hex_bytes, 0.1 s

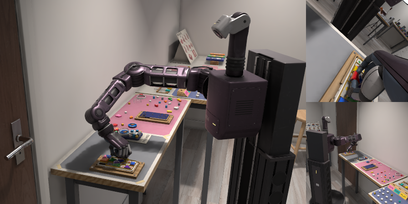R -111 649 1127, 0 100 0, 96 0 -29, 7, tips 14 24 90, 15 52 92, 6 36 60, -9 34 53, -18 33 49. Base. Camera 1500, 1 34 94, 100 -3 0

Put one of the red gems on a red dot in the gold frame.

8078017FB800800800ECB800800800800800800800800800800800800800800800800800800
